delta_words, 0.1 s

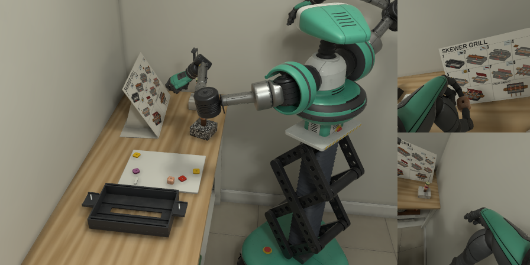R 462 706 1928, 0 100 0, -66 0 75, 96, tips 15 -12 123, 21 106 124, 4 106 125, -13 107 122, -28 104 102. L -109 969 1793, -8 92 37, 98 1 19, 13, tips 18 -27 107, 18 -66 108, 6 -45 63, -10 -42 56, -22 -42 51. Base. Camera 1182, 0 56 83, 100 1 0

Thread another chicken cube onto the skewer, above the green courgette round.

R right 0 L right 17 up 18 away 45 cw 7 close 13t501487494i502514493m500500500r500500500l500500500 B500500500
